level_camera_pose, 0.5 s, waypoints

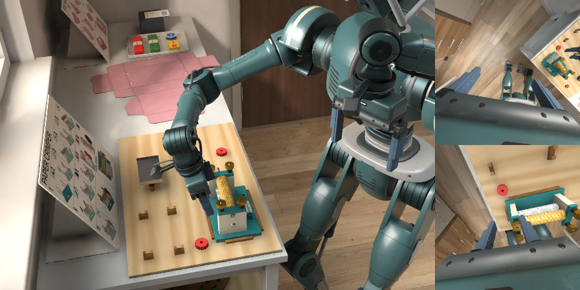R -63 914 1023, 25 97 5, -20 0 98, 49. L 239 587 789, 0 100 0, -66 0 75, 110. Base. Camera 1065, -2 58 81, 100 4 0
R484728506525597505480500598049 L560647447500600500434500575110 B500500500

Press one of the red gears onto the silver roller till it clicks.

R479750504538590519455500589049
